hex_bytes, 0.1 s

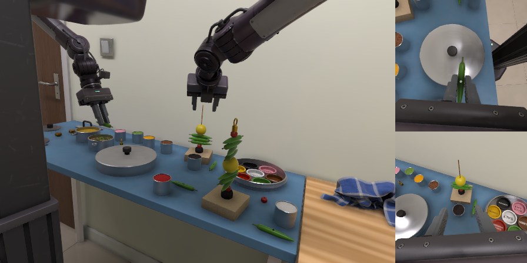R 31 123 737, 0 72 69, 100 0 0, 51. L -325 220 828, 39 88 -26, -56 0 -83, 13. Base. Camera 1188, 2 27 96, 100 -7 0

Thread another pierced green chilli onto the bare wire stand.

8008008008008008008838F17458048237FF7BDE8A800800800
